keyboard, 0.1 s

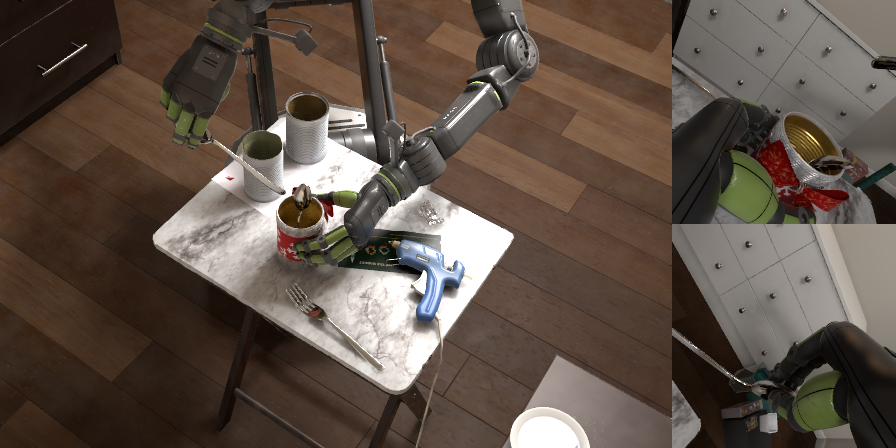R -168 812 823, -36 93 -2, -23 -11 -97, 0, tips 15 41 123, 23 53 125, 6 53 124, -10 42 56, -22 42 51. L -7 1001 819, -95 30 -1, -1 0 100, 76, tips 15 -1 124, 21 -91 126, 4 -92 125, -13 -91 121, -27 -89 109. Camera 1064, 3 77 64, 100 -5 0

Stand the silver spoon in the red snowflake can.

R> d5 r11 s3 q3 j3 L> x15
